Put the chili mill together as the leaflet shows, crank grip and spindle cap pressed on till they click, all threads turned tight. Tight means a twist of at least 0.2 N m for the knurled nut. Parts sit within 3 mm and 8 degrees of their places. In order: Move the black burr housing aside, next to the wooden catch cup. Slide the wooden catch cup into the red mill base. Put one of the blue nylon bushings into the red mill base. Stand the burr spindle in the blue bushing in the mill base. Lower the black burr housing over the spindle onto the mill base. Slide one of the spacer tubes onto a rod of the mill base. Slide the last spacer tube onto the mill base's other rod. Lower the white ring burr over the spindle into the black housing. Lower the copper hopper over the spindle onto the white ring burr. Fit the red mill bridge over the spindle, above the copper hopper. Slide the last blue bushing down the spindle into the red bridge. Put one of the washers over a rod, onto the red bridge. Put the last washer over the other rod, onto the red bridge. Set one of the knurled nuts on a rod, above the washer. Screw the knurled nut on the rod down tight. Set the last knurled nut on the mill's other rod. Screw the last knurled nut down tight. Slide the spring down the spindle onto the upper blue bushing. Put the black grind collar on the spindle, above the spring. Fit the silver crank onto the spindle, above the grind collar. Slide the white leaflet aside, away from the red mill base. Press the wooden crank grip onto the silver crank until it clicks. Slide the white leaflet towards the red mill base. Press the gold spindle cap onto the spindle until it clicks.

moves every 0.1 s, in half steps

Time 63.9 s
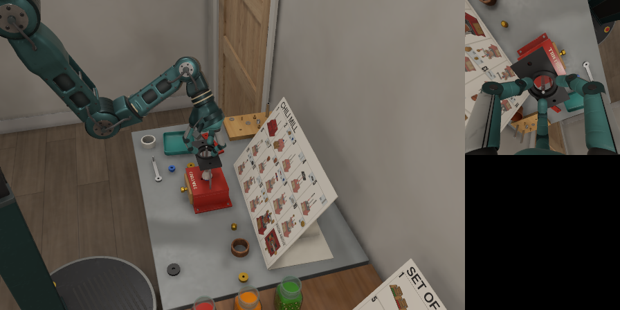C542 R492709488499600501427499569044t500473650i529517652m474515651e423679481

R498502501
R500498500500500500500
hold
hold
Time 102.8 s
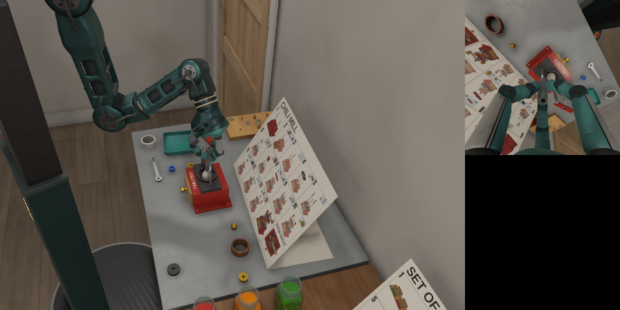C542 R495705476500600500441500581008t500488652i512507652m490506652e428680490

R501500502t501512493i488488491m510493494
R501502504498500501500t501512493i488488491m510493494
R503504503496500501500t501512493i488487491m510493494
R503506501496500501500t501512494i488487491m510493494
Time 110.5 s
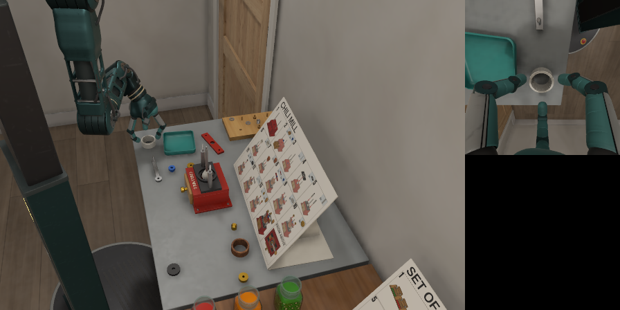C542 R436744545500600500403500523061t500461652i534519653m466520652e419680483

hold
hold
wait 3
R502512499
R504522499
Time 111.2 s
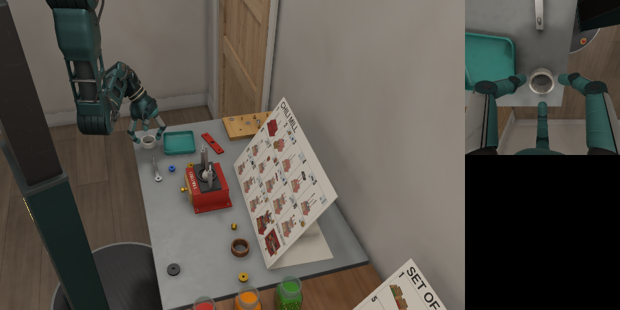C542 R437746545500600500403500524061t500461652i534519653m466520652e419680483

R504526499
R502522499
R500514500
hold
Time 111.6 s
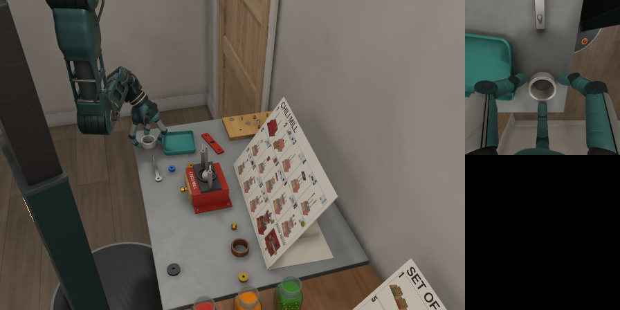C542 R437750544500600500403500524061t500461652i534519653m466520652e419680483

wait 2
Rt500504500i496497500m504498500
hold
Rt500504500i496497500m504498500
Rt500504500i496497500m504498500
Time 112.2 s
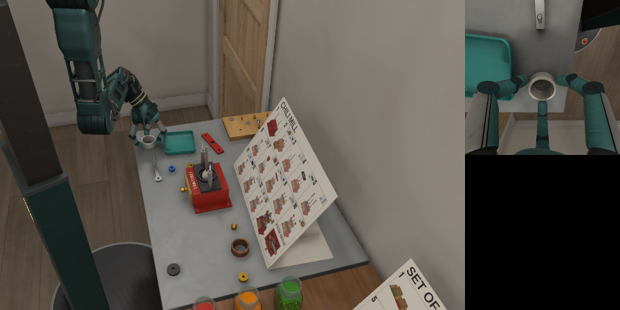C542 R437749544500600500403500523053t500465652i530517653m470518652e419680483

Rt500504500i496497500m504498500
Rt500504500i496497500m504498500
Rt500504500i499500500m504498500
Rt500502500i496498499m504498499
Rt500507498i489494496m510494496
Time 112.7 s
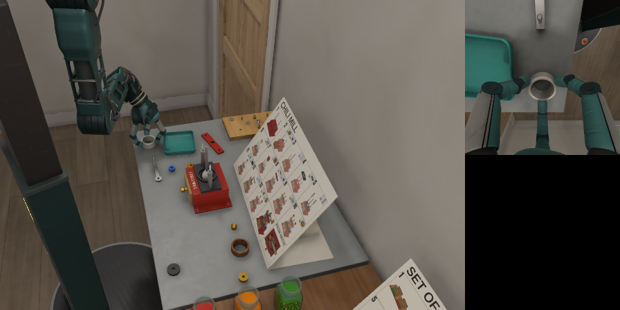C542 R437749544500600500403500524046t500468653i527516653m473516653e419680483

Rt500512495i483490492m516491493
R501488502t500513495i483490492m516491493
R503466503
R514440503498502501500i484491493
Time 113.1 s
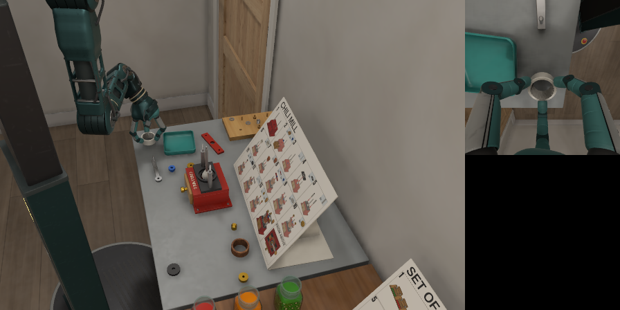C542 R437745545500600500403500524044t500469652i526515652m474515652e419680483

R529416504499506503500
R549404501500512504500
R572406492500518506500
R588414478502520506500
